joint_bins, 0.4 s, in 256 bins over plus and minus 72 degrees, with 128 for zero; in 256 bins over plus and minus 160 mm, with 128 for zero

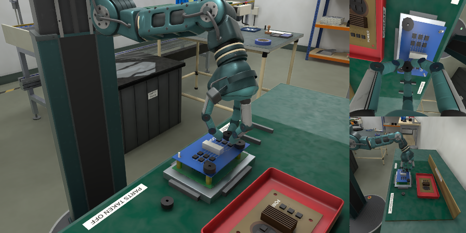R joints -26 8 93 -21 -67 -147, 460 148 111, 0 0 -100, -100 8 0, 19, tips 0 -18 152, 15 9 152, -16 9 151. Torso joints 825. Base. Camera 849 -243 428, -75 49 -46, 55 84 0

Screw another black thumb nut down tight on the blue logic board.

126 130 125 143 136 103 8 128 128 128 128 128 128 128 127 128 128 128 128 128
